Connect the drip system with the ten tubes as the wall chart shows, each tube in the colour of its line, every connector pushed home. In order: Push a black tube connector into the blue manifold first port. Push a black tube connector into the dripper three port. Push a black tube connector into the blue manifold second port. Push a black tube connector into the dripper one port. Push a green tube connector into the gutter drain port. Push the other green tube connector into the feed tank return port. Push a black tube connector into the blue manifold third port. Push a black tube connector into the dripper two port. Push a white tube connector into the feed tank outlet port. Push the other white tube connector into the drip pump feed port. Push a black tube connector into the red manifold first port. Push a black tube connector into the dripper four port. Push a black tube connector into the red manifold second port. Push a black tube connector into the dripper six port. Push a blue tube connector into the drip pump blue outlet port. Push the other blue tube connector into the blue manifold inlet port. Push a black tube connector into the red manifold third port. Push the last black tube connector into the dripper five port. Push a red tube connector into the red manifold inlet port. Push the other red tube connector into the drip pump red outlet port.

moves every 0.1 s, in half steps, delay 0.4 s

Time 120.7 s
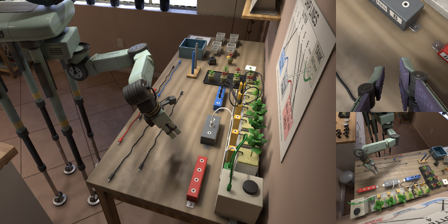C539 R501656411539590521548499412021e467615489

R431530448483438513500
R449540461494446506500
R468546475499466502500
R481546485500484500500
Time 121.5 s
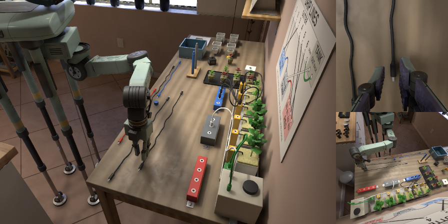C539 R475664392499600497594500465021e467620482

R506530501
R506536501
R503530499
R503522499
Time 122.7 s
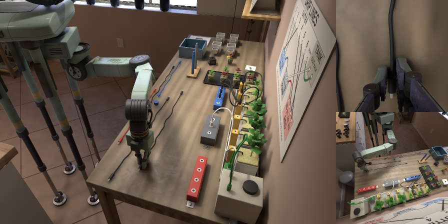C539 R475677391499600497595500467011e468626483

R501478498500502500500
R505452496500504500500
R516432488500518500500
R530428480501534498500
R540442475515546490500
R547458474531552479500
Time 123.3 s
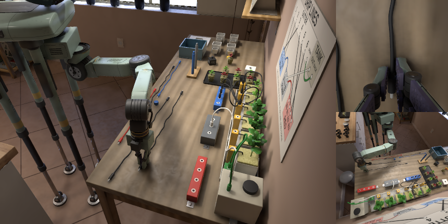C539 R475675391499600497594500467010e468625482

R546474476542548464500
R546482480546544453500
R548486481544540447500
R551490483540538442500
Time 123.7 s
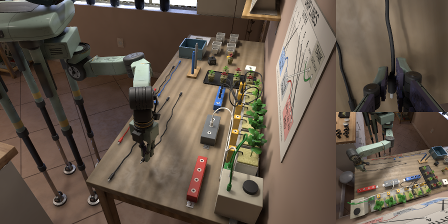C539 R481661388501600501584500446010e462619473

R554494483538540439500
R557496482533540438500
R556498484527538437500
R555500488521538436500
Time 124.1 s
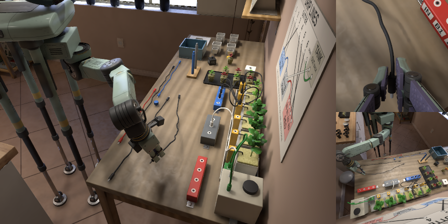C539 R491657383534590527562500422010e444616452

R554502490518536437500
R555504493515532439500e528512523
R558506496509522448500e528532516
R560508500505514459500e522536510
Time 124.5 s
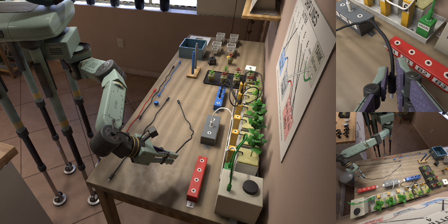C539 R503655380576557530537499407010e443617451

R555506502501508478500e513524505
R544506504501504494500
R525504505
R506502501500500500500
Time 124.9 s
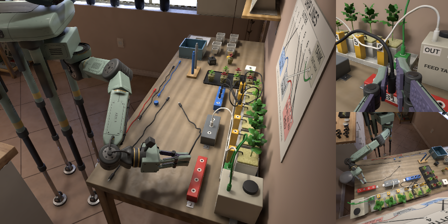C539 R515656378598515514515498401010e449619455

hold
hold
R500502500
hold
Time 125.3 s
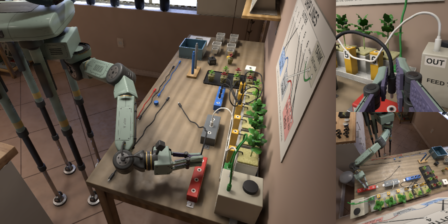C539 R524657379599504511511498401010e451623456

hold
hold
hold
hold
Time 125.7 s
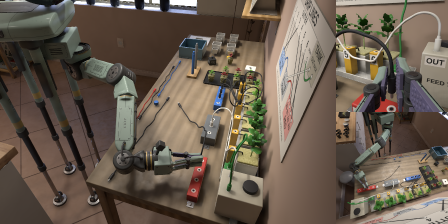C539 R525657379599504511511498401010e451623456

hold
hold
hold
hold
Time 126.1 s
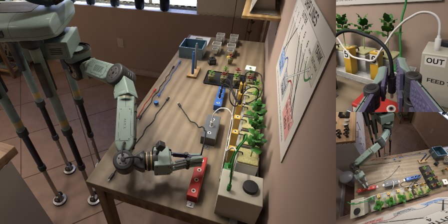C539 R525657379599504511511498401010e451623456

hold
R502508501
R502518501
R502522501
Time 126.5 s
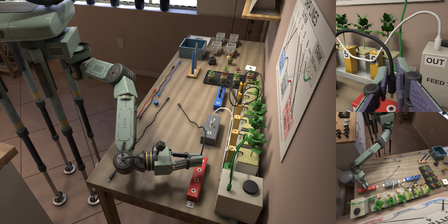C539 R525657379599504511511498401010e451623456

R500520500
R500516500
R500516500
R500514500
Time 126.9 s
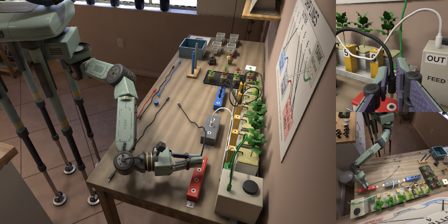C539 R525658379599505511511498401010e451624456

R500514500
R500518500
R500522500
R500526500
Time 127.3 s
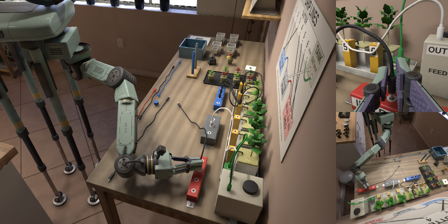C539 R525663379599504511511498401010e451627455

R500532500
hold
R500522500
hold
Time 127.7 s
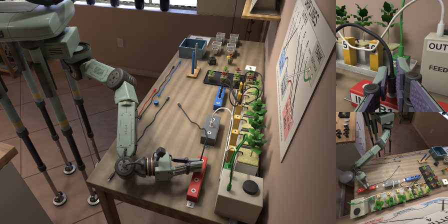C539 R525664379599503511511498401010e451628454

hold
hold
R500512500
R500504500501500505510
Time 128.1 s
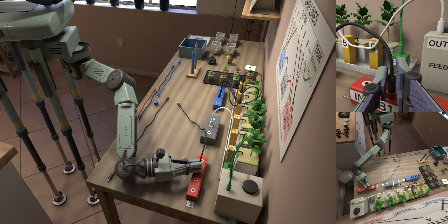C539 R525666379599502511511497401010e451630454

R500502500
hold
hold
hold
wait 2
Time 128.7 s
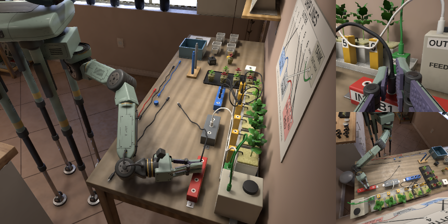C539 R525665379599503511511498401010e451629454

hold
R497500501
R482496499
R467490502
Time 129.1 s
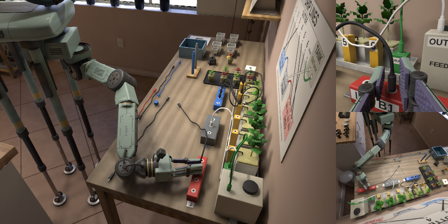C539 R525666379599504511511498401021e451629454

R451480513500500504500
R443474534497500512500
R451474569495498536500
R462478598494498561500
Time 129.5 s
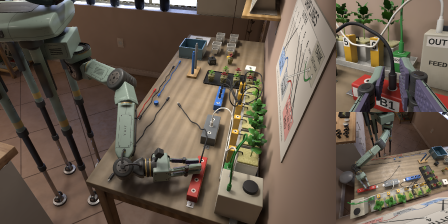C539 R522665379599504511511498401021e451628455

R476480618496504571500e562432656
R486488624497510570500e561464674
R496492623500522564500e555496689
R499494617503536559500e545532693
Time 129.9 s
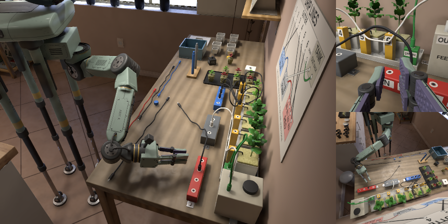C539 R511660389597523511511498401021e455616464

R503496619505546556500e527548689
R508498630511556557500e502544679
R510500638518562557500e487540654
R510504638523564555500e485542609
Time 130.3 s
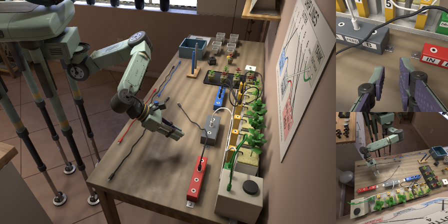C539 R508658415575566499498500400021e467607500

R512508632528566551500e486520564
R514514628533568547500
R512518618535566536500
R510526603528562523500
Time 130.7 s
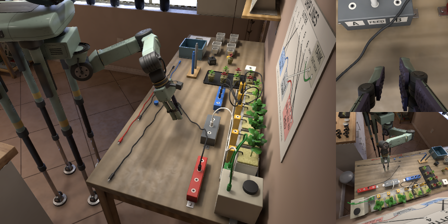C539 R509658443537591484457502410021e469616538

R510532582520552514500e490496522
R509540556510532506500e487490522
R506536534503516502500e491498520
R503520515
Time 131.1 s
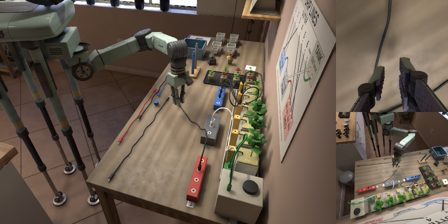C539 R512661470503600497419501442021e467620548

R501506503
hold
hold
R503514499500502500497
